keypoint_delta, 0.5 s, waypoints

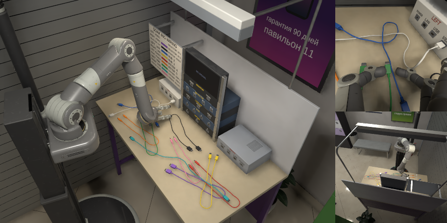R -115 1320 1366, 1 69 72, 98 -14 12, 21, tips 0 -24 159, 30 125 157, 0 21 160, -30 122 159. Camera 1338, 0 69 73, 100 0 0

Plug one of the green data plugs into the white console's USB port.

R500488496505500500496501499t500500500i500500500m500500500r500504496
